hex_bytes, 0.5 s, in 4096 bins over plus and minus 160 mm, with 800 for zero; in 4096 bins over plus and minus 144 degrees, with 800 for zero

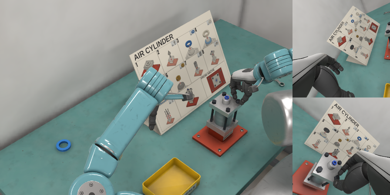R 298 835 949, 0 100 -1, -51 1 86, 5, tips 15 33 124, 15 64 125, 7 44 64. L 6 774 806, 0 100 0, 27 0 -96, 63, tips 15 -8 125, 21 -86 126, 4 -86 126. Base. Camera 1005, 0 66 75, 100 0 0

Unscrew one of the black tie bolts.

7FD8048077FE803B91F457F48027F5800800800800800800800800800800800800568800800800800800800800800800800800800
